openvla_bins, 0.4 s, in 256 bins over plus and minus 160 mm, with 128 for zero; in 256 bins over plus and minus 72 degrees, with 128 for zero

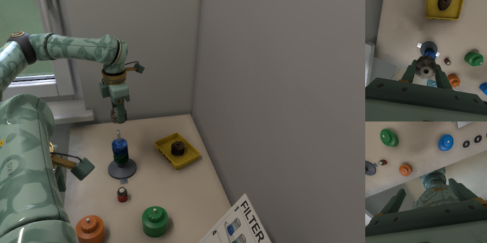R -245 169 558, -5 79 61, 8 61 -79, 110. L -201 -25 934, -4 79 61, 46 56 -69, 44. Base. Camera 786, 5 -79 -61

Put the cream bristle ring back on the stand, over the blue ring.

128 128 128 128 128 128 255 127 144 126 128 127 128 79 128 128 128
